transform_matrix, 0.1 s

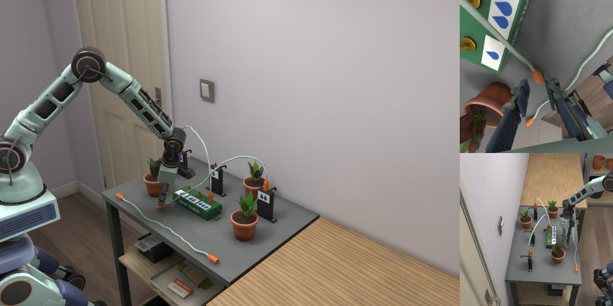R 457 -144 60, -2 34 -94, -69 -68 -23, 30. Camera -211 -1222 827, 62 66 -42, 73 -68 0
matrix: 0.721 -0.693 -0.023 0.457 -0.645 -0.683 0.341 -0.144 -0.252 -0.231 -0.940 0.060; gripper: 0.030

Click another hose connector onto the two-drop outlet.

matrix: 0.723 -0.691 -0.017 0.456 -0.647 -0.685 0.335 -0.144 -0.243 -0.231 -0.942 0.057
